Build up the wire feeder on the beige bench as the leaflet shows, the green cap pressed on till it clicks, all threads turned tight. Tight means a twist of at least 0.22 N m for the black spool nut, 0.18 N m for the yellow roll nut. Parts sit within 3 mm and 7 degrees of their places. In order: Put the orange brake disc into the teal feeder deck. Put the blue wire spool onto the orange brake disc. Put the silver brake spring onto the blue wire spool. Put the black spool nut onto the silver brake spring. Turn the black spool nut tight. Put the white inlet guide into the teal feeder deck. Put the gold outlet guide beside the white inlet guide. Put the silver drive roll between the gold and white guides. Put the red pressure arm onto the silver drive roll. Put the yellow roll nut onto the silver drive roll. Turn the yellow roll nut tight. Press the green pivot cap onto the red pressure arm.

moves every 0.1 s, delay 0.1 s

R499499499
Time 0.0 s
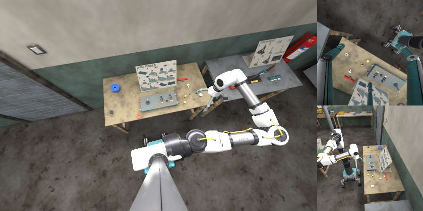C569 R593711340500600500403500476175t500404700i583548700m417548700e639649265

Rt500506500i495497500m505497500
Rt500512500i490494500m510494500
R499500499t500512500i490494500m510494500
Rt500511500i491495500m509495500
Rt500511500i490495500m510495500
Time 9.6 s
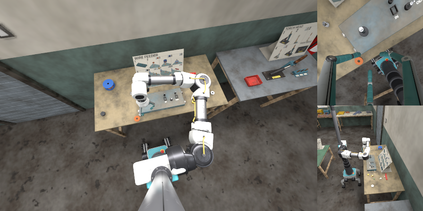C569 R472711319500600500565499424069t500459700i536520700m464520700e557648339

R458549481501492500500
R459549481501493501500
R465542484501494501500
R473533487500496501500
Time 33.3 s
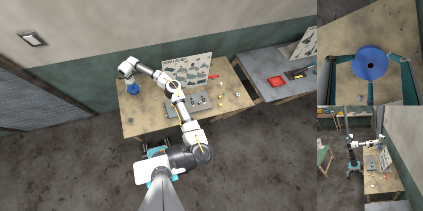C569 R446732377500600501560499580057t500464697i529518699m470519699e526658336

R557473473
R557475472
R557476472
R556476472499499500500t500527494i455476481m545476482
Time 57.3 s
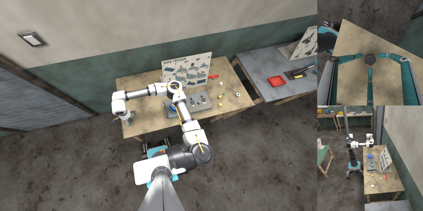C569 R441735308500600500483500599056t500466700i530518699m470517699e525661336

R500506499
hold
hold
hold
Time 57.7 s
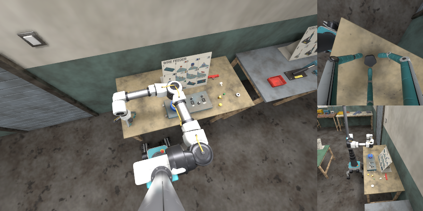C569 R441737308500600500483500599056t500466700i530518699m470517699e525662336

Rt500503500i498499500m502499500
Rt500505500i496497500m504498500
Rt500505500m504498500
Rt500505500i496498500m504498500
Rt500505500i496498500m504498500
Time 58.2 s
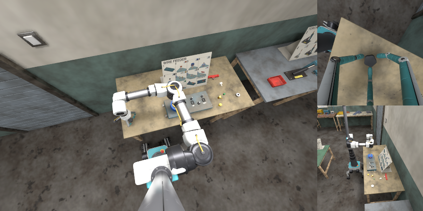C569 R441737308500600500483500599045t500472700i526515699m475515699e525662336

Rt500505500i496498500m504498500
Rt500505500i496498500m504498500
Rt500506500i496498500m504497500
Rt500501500i500499500m501499500
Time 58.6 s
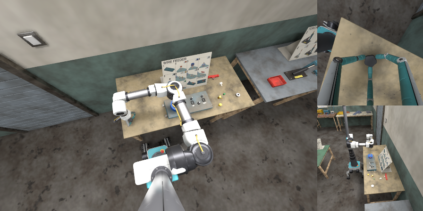C569 R441737308500600500483500599036t500478700i522513700m478513700e525662336

Rt500509497i488493496m512493496
Rt500518493i477486491m524486491
Rt500525490i468482486m532482486
R499499498t500523491i469482487
R499497498t500522492m531481486
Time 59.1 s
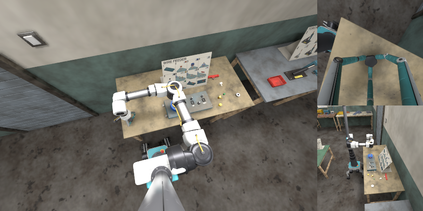C569 R441737308500600500483500599032t500481698i521513699m480513699e525662336

R499493498t500521493
R500486499
R505480501
R523475506
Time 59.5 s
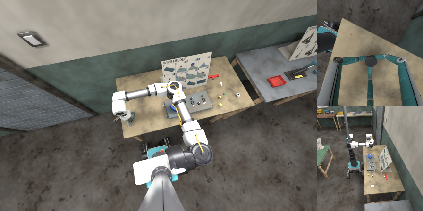C569 R441735308500600500483500599032t500481698i521513699m480513699e525660336

R544472512
R560472517500499500500
R568473519500496499500
R569474519500492499500
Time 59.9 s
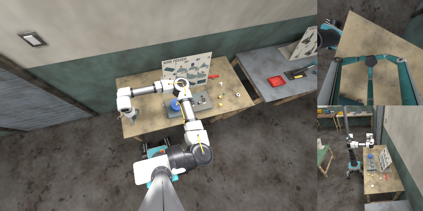C569 R456726312499600500483500598032t500481698i521513699m480513699e544656339

R569474519500488499500
R569474519500486499500i468483487m532482486
R569474519500486499500
R568474519499486499500
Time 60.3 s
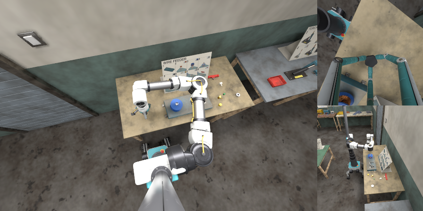C569 R479717319499600501469499595032t500481698i521513699m480513699e569652337

R568474518499485499500
R568474519500485499500
R569474518500485499500e568492467
R569474519500486498500e567491463
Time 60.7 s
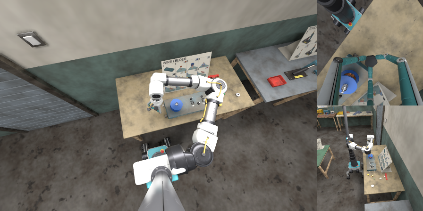C569 R502709326499600500453499588032t500481698i521513699m480513699e593649328

R569474519500486499500e562492459
R568474519500485499500t500520494
R565477518500485499500
R549490513500488499500
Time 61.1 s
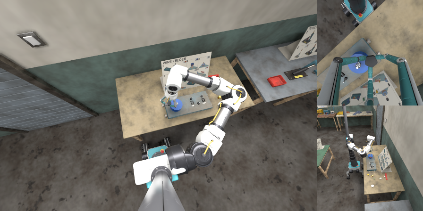C569 R525700332499600500439500579032t500481698i521513699m480513699e613647314

R530505507500492499500
R512510502m533483486
R503507500
hold
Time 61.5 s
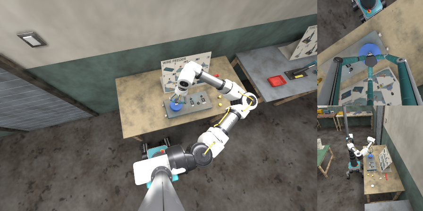C569 R536701335499600499432500573032t500481698i521513699m480513699e618649309

hold
hold
R498499499500499499500
R499500499500497499500
R499501499500495500500i467484487m533483486
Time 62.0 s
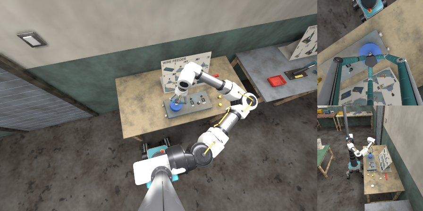C569 R536702335500600500431500573032t500481698i521513699m480513699e617649309

R500503499501491500500
R501504498501489500500
R501504498500489500500
R500504498500491500500
